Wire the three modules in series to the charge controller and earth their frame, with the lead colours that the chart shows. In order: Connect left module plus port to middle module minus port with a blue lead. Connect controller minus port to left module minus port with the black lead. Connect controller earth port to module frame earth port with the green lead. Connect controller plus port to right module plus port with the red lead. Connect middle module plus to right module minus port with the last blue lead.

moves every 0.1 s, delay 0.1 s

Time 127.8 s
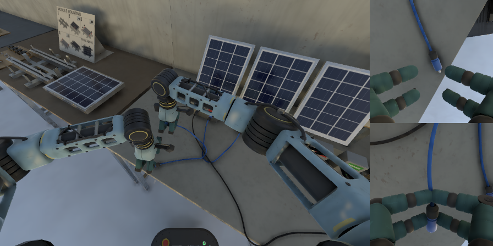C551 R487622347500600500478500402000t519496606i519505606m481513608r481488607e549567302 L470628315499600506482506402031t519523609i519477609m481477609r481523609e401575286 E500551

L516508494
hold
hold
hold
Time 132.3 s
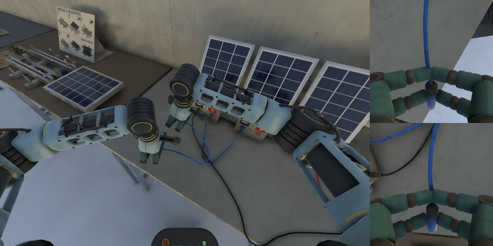C551 R499610344491598520443511418000t519496606i519505606m481513608r481488607e572569301 L476616318500599514474513404000t519505606i519495606m481488607r481512607e403571289 E500551

R533483480507531515500 L506469509508545513500
R531487480505531516500 L508477511506545515500
R529493478504531516500 L509486512504544518500
R527497478503530517500 L510492513503543519500e518482514
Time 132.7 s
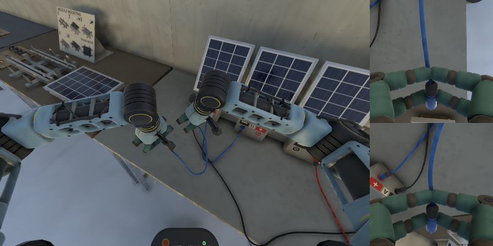C550 R510603338483592535415505448000t519496606i519505606m481513608r481488607e589572294 L477604322497597526425515436000t519504606i519495606m481488607r481512607e405563294 E500551

R525499479502527516500 L510497512502539518500
R522500481501524514500 L509499510501535517500
R516500485500518511500 L507500508500527514500
R511500489500513508500 L505499505500519510500
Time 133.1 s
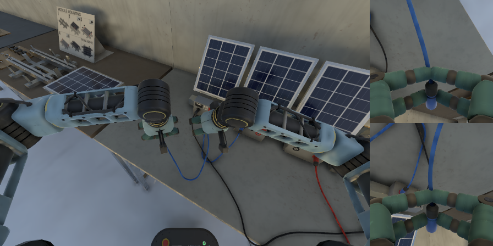C550 R519602331479587545403487480000t519496606i519505606m481513608r481488607e601576285 L481602327489594532402496481000t519504606i519495606m481488607r481512607e411557298 E500551

R506500493500507505500 L502499503500511505500
hold
hold
R499499499
